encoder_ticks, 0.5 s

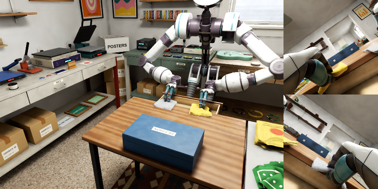R joints 36 47 -62 123 -56 -65 93, 596 -129 813, 75 -1 -66, 66 0 75, 0, tips 21 41 152, 29 60 154, 5 58 153. L joints 76 47 -110 123 -46 -89 110, 592 116 813, 75 0 -66, -66 1 -75, 0, tips 21 -46 154, 26 -66 155, 6 -61 155. Torso joints 474. Base. Camera 1824 294 1456, -80 -42 -42, -45 89 -2
2459,2581,1337,3448,1413,1304,3103,0,21,41,152,29,60,154,5,58,153,2913,2588,798,3451,1521,1039,3305,0,21,-46,154,26,-66,155,6,-61,155,474,0,0,2048

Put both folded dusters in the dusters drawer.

2454,2588,1337,3489,1521,1280,3038,0,23,61,146,29,45,148,6,53,151,2909,2599,809,3494,1613,1054,3272,0,25,-74,143,28,-46,147,7,-53,151,474,0,0,2048
